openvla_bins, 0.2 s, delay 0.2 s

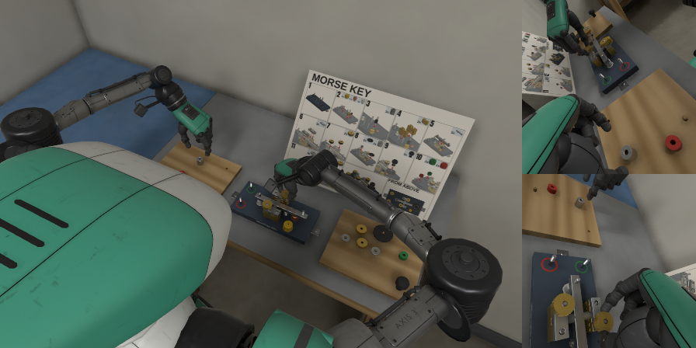R 65 48 974, 2 66 75, -42 -68 60, 10, tips 9 30 124, 20 64 125, 7 45 70, -10 42 62, -22 41 56. L -181 -73 1067, -1 65 76, -88 -37 30, 32, tips 15 -15 124, 15 -80 126, 6 -44 74, -10 -40 66, -21 -39 59. Base. Camera 849, 1 -64 -77

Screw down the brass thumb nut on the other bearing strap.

128 128 128 128 128 128 33 127 118 130 127 138 130 128 128 128 128 128 128 128 128 128 128 128 128 128 128 128 86 128 128 128 128 128 128 128 128 128 128 128 128 128 128 128 128 128 128
